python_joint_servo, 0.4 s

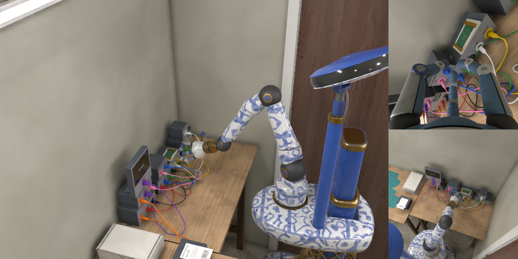R joints 50 24 39 132 10 -34 158, 602 -134 994, 87 -19 -46, -45 11 -89, 19, tips 0 -18 147, 15 9 147, -15 9 147. Torso joints 508. Base. Camera 140 1453 2189, 20 -82 -54, -98 -21 -4
arm.servo_j([0.864, 0.417, 0.677, 2.296, 0.182, -0.598, 2.766])
arm.gripper.move(0.019)
arm.move_thumb(0.000, -0.018, 0.147)
arm.move_index(0.015, 0.009, 0.147)
arm.move_middle(-0.015, 0.009, 0.147)
torso.move(0.508)
base.move(0.000, 0.000, 0.000)

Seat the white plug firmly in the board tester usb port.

arm.servo_j([1.068, 0.782, 0.756, 2.166, -0.093, -0.653, 2.622])
